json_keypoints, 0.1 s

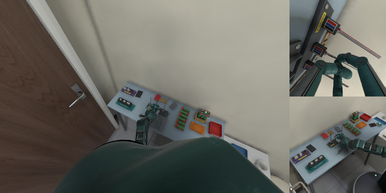R 389 -366 73, 44 -89 -12, 7 -10 99, 9, tips 0 22 118, 7 4 151, -7 4 151. Base. Head -35 55. Camera 89 -41 824, 47 -33 -82, -57 -82 0
{"arm": {"points": [336.3, -259.0, 87.7, 387.7, -364.6, 58.8, 389.9, -367.4, 87.7], "thumb": [0.0, 22.1, 117.8], "index": [6.9, 4.0, 150.6], "middle": [-7.4, 4.3, 150.6]}, "base": [0.0, 0.0, 0.000], "head": [-0.610, 0.960]}

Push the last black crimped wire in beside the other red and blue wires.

{"arm": {"points": [335.1, -260.7, 87.6, 386.9, -366.7, 63.3, 388.4, -368.6, 83.1], "thumb": [0.0, 22.0, 117.8], "index": [2.8, 1.7, 148.0], "middle": [-3.2, 1.9, 148.1]}}
